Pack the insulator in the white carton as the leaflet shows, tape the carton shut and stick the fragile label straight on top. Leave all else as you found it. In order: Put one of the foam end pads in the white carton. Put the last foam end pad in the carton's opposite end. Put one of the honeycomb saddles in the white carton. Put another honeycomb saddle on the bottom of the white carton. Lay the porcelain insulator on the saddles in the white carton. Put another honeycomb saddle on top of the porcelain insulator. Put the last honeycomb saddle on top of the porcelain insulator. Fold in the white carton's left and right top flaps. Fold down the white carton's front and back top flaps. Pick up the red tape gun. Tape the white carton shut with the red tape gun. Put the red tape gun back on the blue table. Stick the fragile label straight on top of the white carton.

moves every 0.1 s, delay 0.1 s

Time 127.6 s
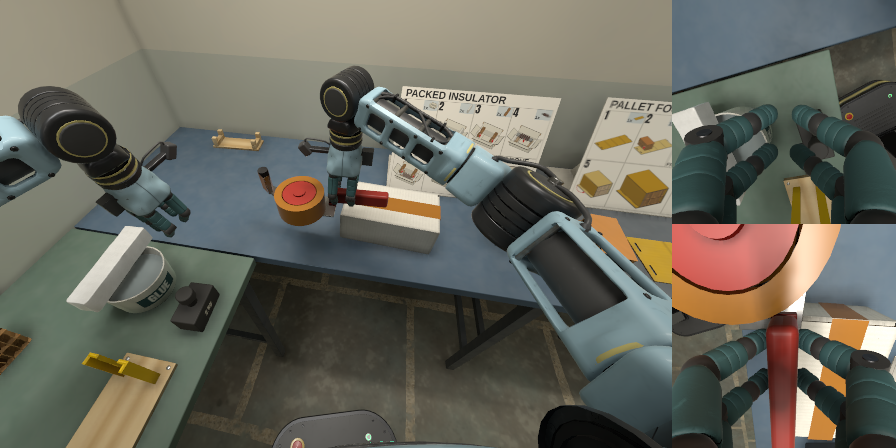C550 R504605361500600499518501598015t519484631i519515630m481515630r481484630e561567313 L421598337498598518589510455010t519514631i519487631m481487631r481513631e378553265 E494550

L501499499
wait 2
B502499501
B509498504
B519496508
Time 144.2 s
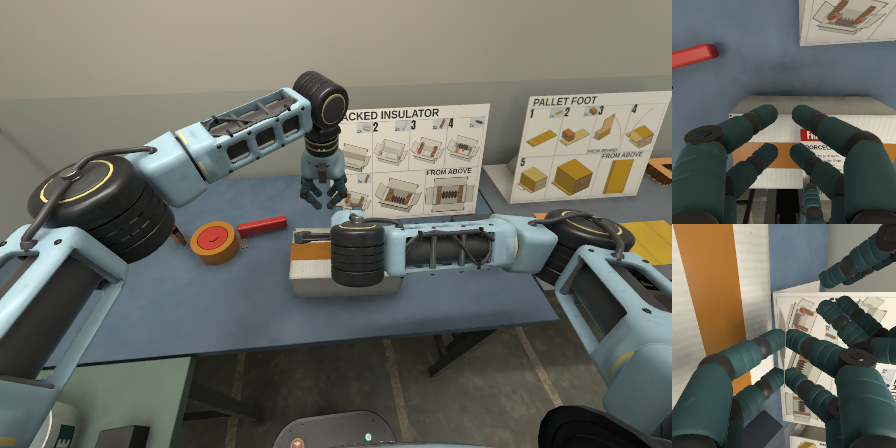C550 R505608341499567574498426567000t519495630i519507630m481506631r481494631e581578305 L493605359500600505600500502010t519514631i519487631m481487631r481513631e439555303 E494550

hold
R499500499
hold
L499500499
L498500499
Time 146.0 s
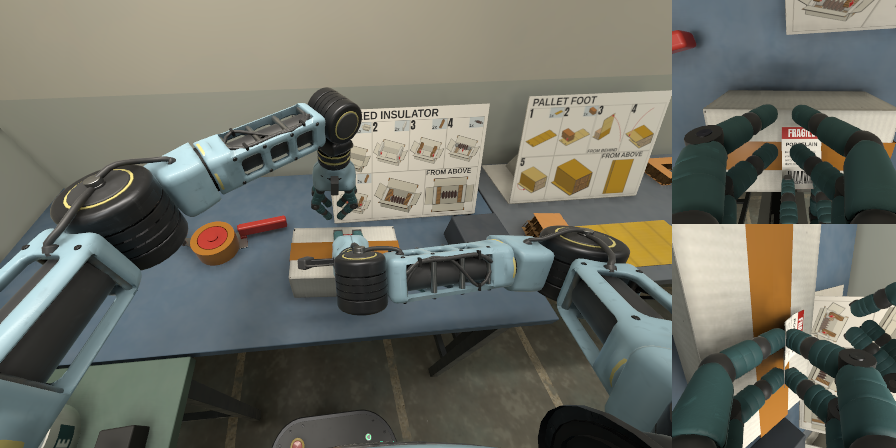C550 R505619334497571570497429571000t519495631i519507630m481506631r481494631e583583302 L500611356500600504600500502010t519514631i519487631m481487631r481513631e442557303 E494550

R500504495 L516513489
L511509492
hold
hold
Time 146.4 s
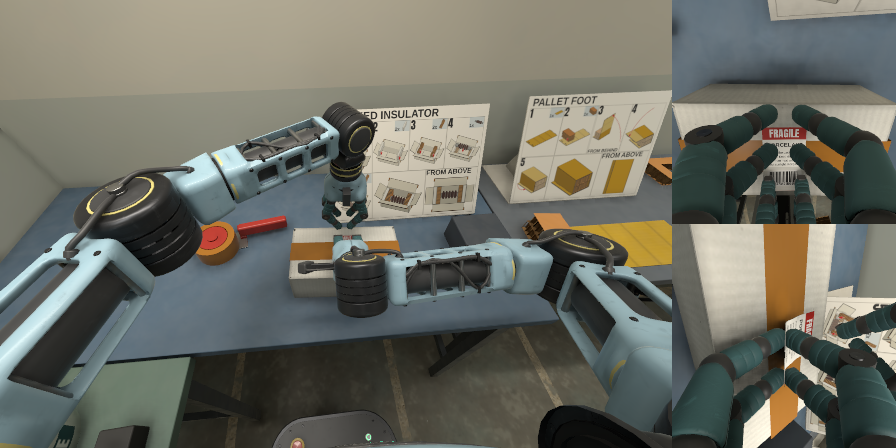C550 R505620333496573568497431573000t519495631i519507630m481506631r481494631e583584302 L505615353500600502600500502010t519514631i519487631m481487631r481513631e446560302 E494550

hold
hold
R500499499500501499500 L500506495499500500500
R500499498499502499500 L500513492
L500517491
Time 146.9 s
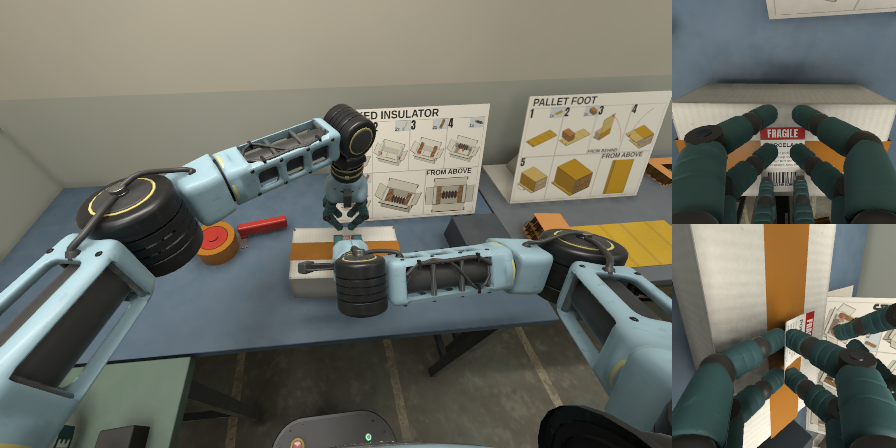C550 R505620333497573568497432573000t519495631i519507630m481506631r481494631e582584302 L505616352500600502600500502010t519514631i519487631m481487631r481513631e445561302 E494550

L500517492
L499515494
Rt500505498i500492497m500491496r500510495 L499513496
Rt500502499i500497499m500497498r500503498 L499508498
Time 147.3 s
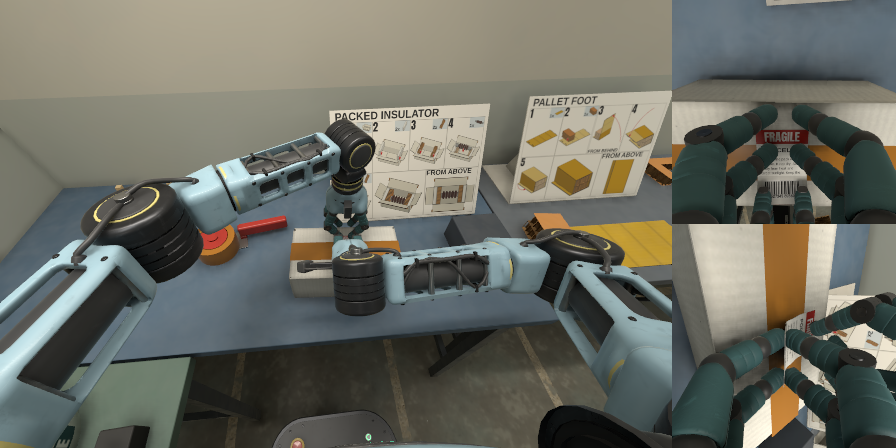C550 R505620332498573568498432573000t519495631i519507630m481506631r481494631e582584302 L505622350500600501600500502010t519514631i519487631m481487631r481513631e445564302 E494550

Rt500499500i500501500m500501500r500499500 L500505499
R500500499t500497500i500503500m500503500r500497500 Lm500499500
Rt500495500i500505500m500505500r500495500
Rt500481500i500518500m500517500r500482500 Lm500499500
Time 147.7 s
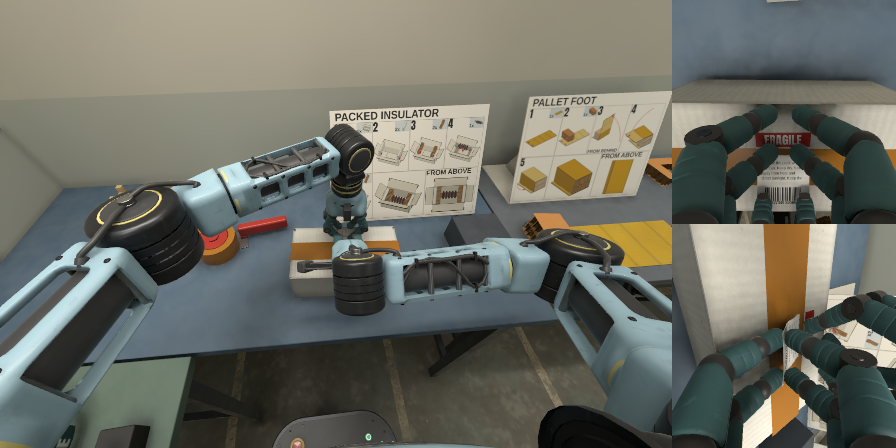C550 R505620333498573568498432573000t519493631i519509631m481508631r481492631e582584302 L505623351500600501600500502010t519514631i519487631m481487631r481512631e445564302 E494550

Rt500478499i500514500r500479499
Rt500479498i500511500m500512500r500479498 Lr500501501
Rt500485499r500484498 Lm500499501r500502501
Rt500487500r500486499
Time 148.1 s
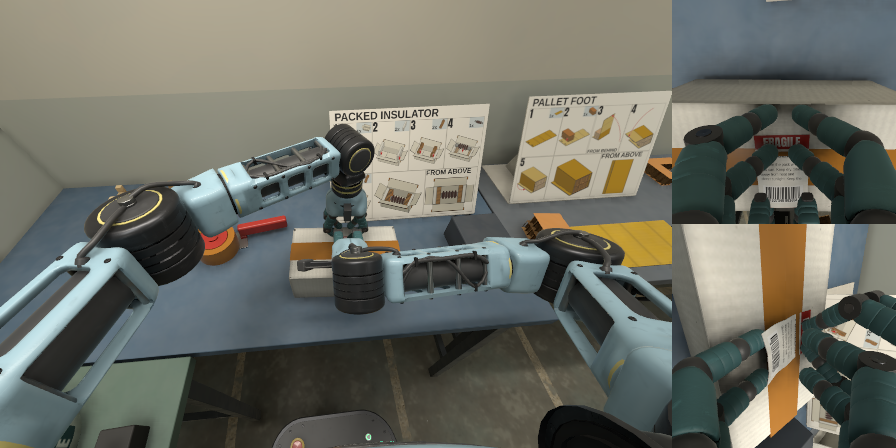C550 R505620334498573568498432573029t519478629i519523631m481523631r481478629e582584302 L505623350500600501600500502010t519514631i519487631m481487630r481512630e445564302 E494550

Rt500490502i500499500m500499500r500491501 Lr500503501
Rt500499502i500494499m500493499r500502501
Rt500504501i500489497m500488497r500509500 Li500499500
R500501496t500505500i500487496m500487496r500511498 Lr500503501
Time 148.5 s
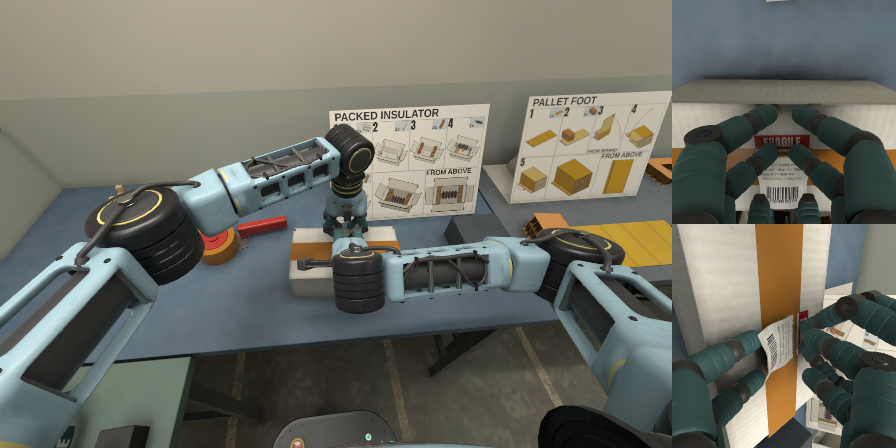C550 R505620333498573568498432573027t519478629i519521630m481521631r481478629e582584302 L505623350500600501600500502010t519514631i519487631m481488630r481512630e445564302 E494550

R499499499i500492498m500492497r500508499 Lm500498502
R499498500t500499501i500502501m500502501r500498501 Lr500504502
R499497501t500496502i500507503m500507503r500493503
R499497502 Lm500497502
